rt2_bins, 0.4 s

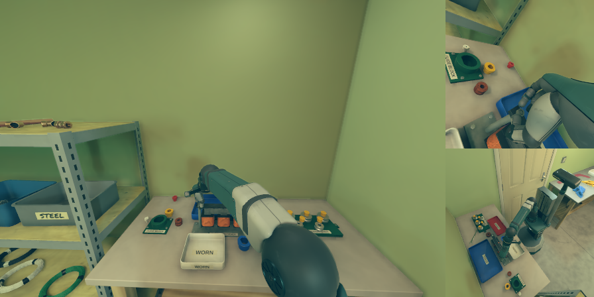R 622 311 991, 4 2 -100, 88 47 5, 8, tips 18 29 107, 18 62 107, 6 43 74. Camera 34 177 1423, 96 4 -26, 4 -100 0

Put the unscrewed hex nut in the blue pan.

0 127 127 127 127 128 126 229 128 128 128 129 130 129 128 128 128
